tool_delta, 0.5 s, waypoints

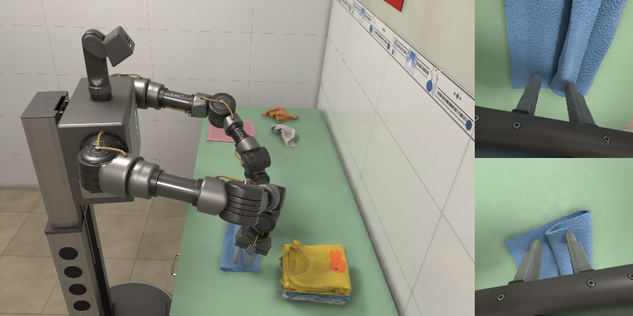R 49 1025 992, -33 94 3, -94 -33 7, 35. L 58 1025 1195, -18 98 1, -98 -18 7, 36. Base. Camera 1838, 2 53 85, 100 -3 0

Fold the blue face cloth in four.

R500463485517500500500 L500457489511500500500 B500500500
